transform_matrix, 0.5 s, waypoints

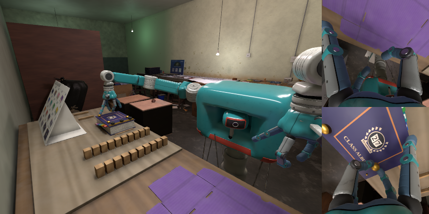R 463 -610 100, -1 1 -100, 28 -96 -1, 13, tips 0 -13 122, 81 0 120, 0 13 122, -75 0 122. L 397 281 180, 0 0 -100, 95 -30 0, 36, tips 0 25 111, 95 0 110, 0 -25 111, -96 0 109. Base. Camera 810 320 410, -60 -74 -30, -77 63 -1
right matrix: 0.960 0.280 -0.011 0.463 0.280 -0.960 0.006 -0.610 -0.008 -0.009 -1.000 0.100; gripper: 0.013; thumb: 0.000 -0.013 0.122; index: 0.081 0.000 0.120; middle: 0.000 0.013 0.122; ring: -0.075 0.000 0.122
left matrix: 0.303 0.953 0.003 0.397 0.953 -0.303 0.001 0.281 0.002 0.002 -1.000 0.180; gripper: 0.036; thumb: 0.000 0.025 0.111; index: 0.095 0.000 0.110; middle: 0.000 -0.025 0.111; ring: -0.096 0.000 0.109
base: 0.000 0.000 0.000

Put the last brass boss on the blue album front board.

right matrix: 0.960 0.280 -0.009 0.464 0.280 -0.960 0.006 -0.610 -0.007 -0.008 -1.000 0.079; gripper: 0.000; thumb: 0.000 -0.004 0.118; index: 0.084 0.000 0.117; middle: 0.000 0.002 0.116
left matrix: 0.303 0.953 0.002 0.396 0.953 -0.303 0.001 0.281 0.002 0.002 -1.000 0.180; index: 0.097 0.000 0.108
